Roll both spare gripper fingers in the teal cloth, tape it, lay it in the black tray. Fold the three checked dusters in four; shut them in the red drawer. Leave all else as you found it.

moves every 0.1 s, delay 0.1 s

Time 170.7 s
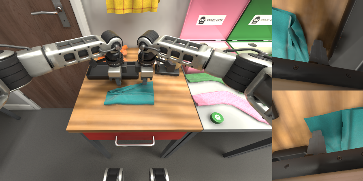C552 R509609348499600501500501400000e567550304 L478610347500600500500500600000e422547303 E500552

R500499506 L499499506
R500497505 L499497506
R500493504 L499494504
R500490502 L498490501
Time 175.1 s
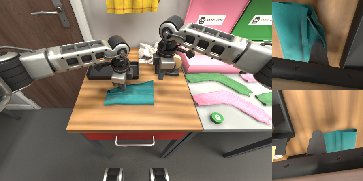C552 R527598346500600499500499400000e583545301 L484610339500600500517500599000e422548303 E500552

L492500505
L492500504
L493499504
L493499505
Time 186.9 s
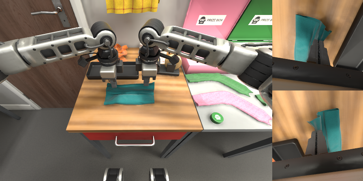C552 R510596335499600500501500400002e574547303 L476597334500600500499500600002e412543300 E500552

R501500489 L499500490
R500501489 L499501490
R500502489 L499502490
R501503488 L499503490
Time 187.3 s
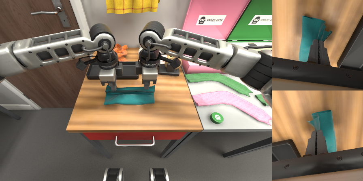C552 R509596330500600500501500400002e576547303 L476597329500600500499500600002e410543299 E500552

R501504488 L500503490
R501504489 L500503491
R500504489 L499504491
R500505489 L499505491
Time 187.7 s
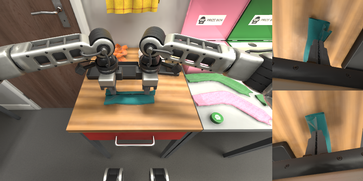C552 R510597325499600500501500400002e578549302 L476598325500600500499500600002e409544298 E500552

R501506490 L500505492
R501507491 L500505492
R501508491 L499506492
R500507490 L499506492
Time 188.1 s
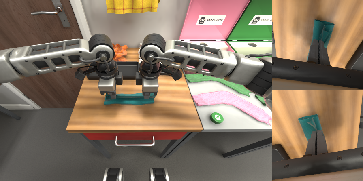C552 R510600321500600500501500400002e579550301 L476601322500600500499500600002e408545297 E500552

R500506491 L500506492
R501505491 L500505492
R501504492 L499504493
R500503492 L499503493
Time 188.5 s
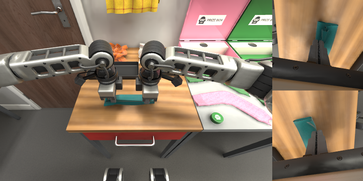C552 R510603317500600500501500400002e580552300 L476603318500600500499500600002e407546297 E500552

R500503492 L499503492
R501503492 L499503492
R501503492 L500503493
R501504492e499507497 L500503493
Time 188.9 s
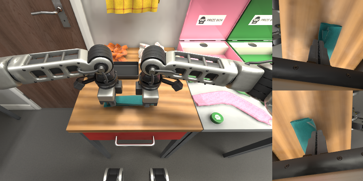C552 R510604313499600500501500400002e580554299 L476604315500600500499500600002e406548296 E500552

R501504492e499514494 L499503492
R500503492e498517493 L499503492
R501502493e498515493 L499502493
R501501496e499508496 L499501495
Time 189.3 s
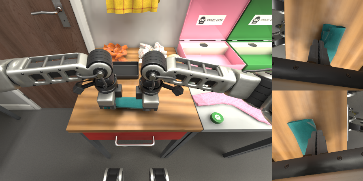C552 R510605310499600500501500400002e580558297 L476605312500600500499500600002e406548295 E500552

Re499502499 L500501498
hold
hold
R500503500 L499503500
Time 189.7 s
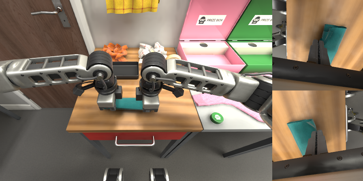C552 R510605309500600500501500400002e580561296 L476606311500600500499500600002e406549295 E500552

R499506500 L499505500
R499507501 L500506500
R500506501 L500506501
R500506501500500499500 L501507501500501501500
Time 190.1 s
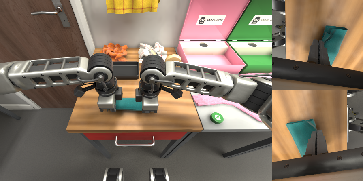C552 R509608310500600500501500400002e580562295 L476608311500600500499500600002e406550295 E500552

R500506501 L501506500
R499504500 L500504500
hold
hold
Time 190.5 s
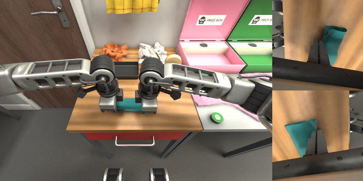C552 R509610310501600500500500400002e579562295 L476609311499600500500500600002e406550295 E500552

hold
L500500500
hold
hold
hold
L500500500
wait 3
R500500500500501500510 L500502500500500500510
R500500500500501500508 L500503499500500500508
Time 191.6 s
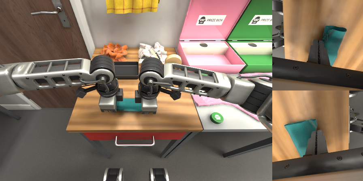C552 R509610310501600500500500400007e579562295 L476609311499600500500500600002e406550295 E500552

hold
L500501499
hold
hold
R500501500500500501500 L500501499500499499500
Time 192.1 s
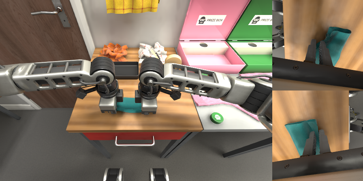C552 R509610310501600500500500400010e579562295 L476610311499600500500500600009e406551295 E500552

hold
R500500499 L500501499
R500500498 L500501499
R500500497500499500500 L500501497500501500500
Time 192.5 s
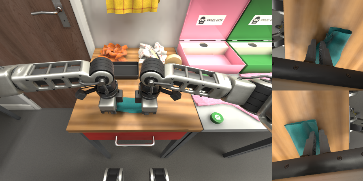C552 R509610309500600500500500400010e580563295 L476610310500600500499500600009e406551294 E500552

R501500496 L500500495
R501500494500499500500 L499500494500502500500
R500500494500499500500 L499501493
R500500494500498500500 L500501493500501500500
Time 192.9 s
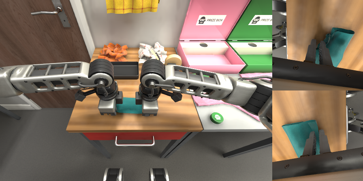C552 R509610308500600500501500400010e580563295 L476610309500600500501500600009e405551294 E500552

R501501494 L500500494500501500500
R501501494499499500500 L499500493500502500500
R500500494499499500500e500505497 L499501493
R501498494500498500500e500505497 L499500494500501500500
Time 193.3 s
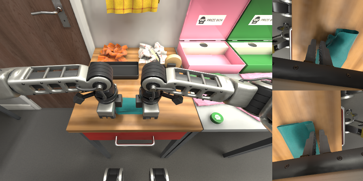C552 R510610305499600500503500400010e581563294 L476610306500600500503500600009e405551293 E500552

R502497495e501503498 L499497495500502500500
R504494496500498500500 L497493496
R505491497500498500500 L495490497500502500500
R506488498500498500500 L494488497500502500500
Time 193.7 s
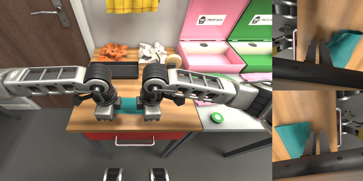C552 R511608303499600499506499400010e581564293 L475609303500600500505500600009e404551293 E500552

R506486498500498500500 L493486498500502500500
R507486499500498500500 L493486498500503500500
R507487499500498499500 L494487498
R504492499500498499500 L496492499
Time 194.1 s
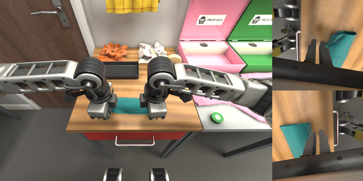C552 R513603302499600500509500400010e584562293 L472603302500600500509500600009e401548292 E500552

R501497500500499500500
hold
hold
R513497502500499503540 L511499503500508501491
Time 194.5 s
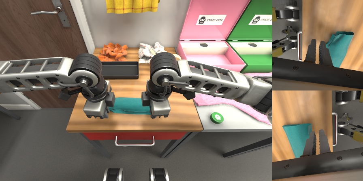C552 R514600302500600500510500401010e585561294 L471601302500600500509500600009e399547291 E500552

R526495504500499506540 L522497506500515501500
R532494506500499507540 L528496508500517500500
R531493506500499507522 L527497509500517500500
R530493506500499507500 L526497509499517500500
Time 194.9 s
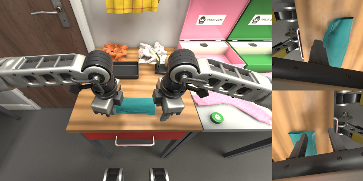C552 R523599303493600500512501401056e596559288 L479600304500600500527500596000e407547296 E500552

R531493506500498507500 L526497508499517500500
R530494506500498507500 L526497508500517500500
R527494505500499507500 L525499507501516500500
R523496505500499507500 L526502506500516500500
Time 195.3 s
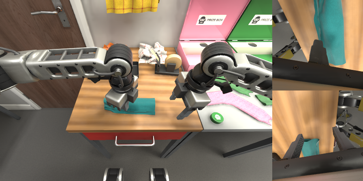C552 R537596306482598500514502401070e611553276 L490599308499600499550501586000e419546302 E500552

R518497505500499507500 L526504506500516499500
R515498505501499507500 L526506505500516499500
R513499504501499507500 L526507504500515500500
R513499504500499507500 L526507504500515500500
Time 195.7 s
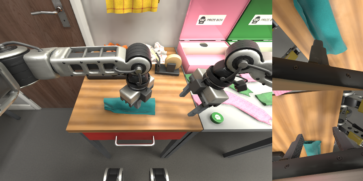C552 R545594308472596500515504401070e618549266 L501600310500600499570501572000e430546305 E500552

R513498504500499508500 L525507504501515499500
R513498505500499508500 L525508504501515499500
R512499504500499507500 L524507504500515500500
R507499503 L515504503500509500500
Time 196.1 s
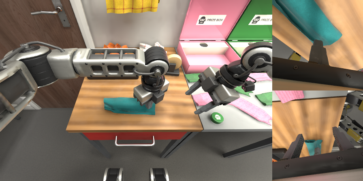C552 R551593310461592499516506401070e623545259 L513604312500600500584500554000e441547306 E500552

L505501501
R500500500
hold
L500501500500500500500
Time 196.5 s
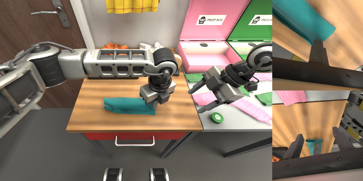C552 R553593311458591499516507402070e624544257 L517605313500600500588501547000e445547306 E500552

L500503500
L499505499
L499506499
L499506498
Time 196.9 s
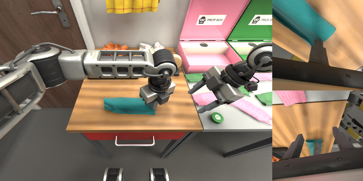C552 R553593311458591499516507402070e623544257 L516606313500600500588500547000e445547306 E500552

L498506497
L498505495
L498504495
L499503494
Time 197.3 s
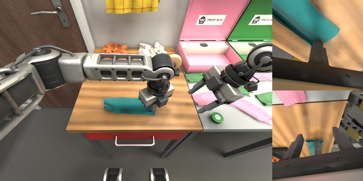C552 R553593311458591499516507402070e623544257 L516608311500600500588501547000e444549306 E500552

L498503494500500499500
L497502495
L494502497
L492501498
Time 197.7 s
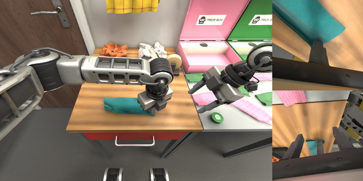C552 R553593311458591499516507402070e623544257 L515610309500600500588500547000e443550305 E500552

L490500499
L490500499
L489500500
L489500500
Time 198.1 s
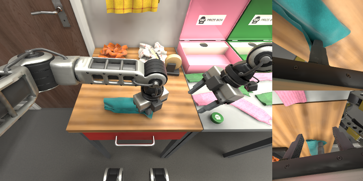C552 R553593311458591499516507402070e623544257 L511610308501600500588500547000e439550305 E500552

L489500500
L490500500
L489500500
L489500500
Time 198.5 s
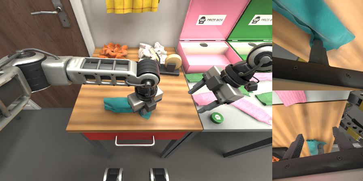C552 R553593311458591499516507402070e623544257 L506610308501600500588500547000e434550305 E500552

L489500500
L490500500
L489500500e491496499
L489500500e491495499
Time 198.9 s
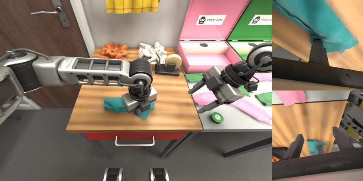C552 R553593311458591499516507402070e623544257 L501610308501600500588500547000e429549304 E500552

L489500500
L490501500
L494500500
L498500500
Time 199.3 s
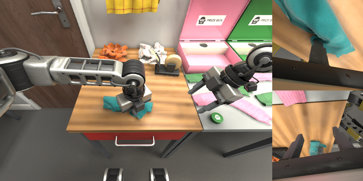C552 R553594311458591499516507402070e623544257 L496610308501600500588500547000e424548303 E500552

hold
hold
L502501500500499501500
L504502499
L507502499
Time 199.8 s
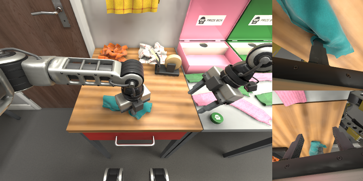C552 R553594311458591499516507402070e623544257 L497610308500600500588500547000e425548303 E500552

L508501500
L508500500
L509500499
L509500499
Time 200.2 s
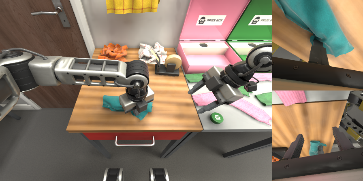C552 R553594311458591499516507402070e623544257 L500611308500600500588501548000e428549304 E500552

L509500500
L509501500
L509500499
L509500499
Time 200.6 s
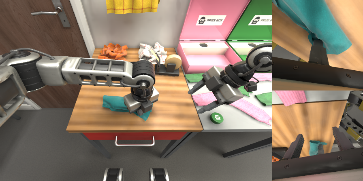C552 R553594311458591499516507402070e623544257 L504611308500600500588501548000e432549305 E500552

L508501500
L509500500
L509500499
L509501499
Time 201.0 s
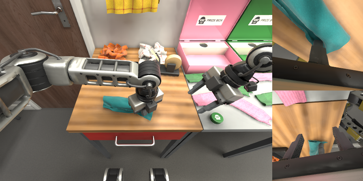C552 R553594311458591499516507402070e623544257 L508611308500600500588501548000e436550305 E500552

L508501499
L505500500
hold
hold
